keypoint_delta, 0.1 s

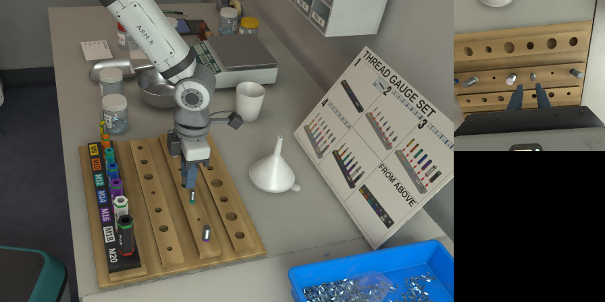R -12 685 740, -1 100 0, 31 1 -95, 26. Base. Camera 782, 7 63 77, 99 -10 0

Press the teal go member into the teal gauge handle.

R511509495501500500501500500 B500500500
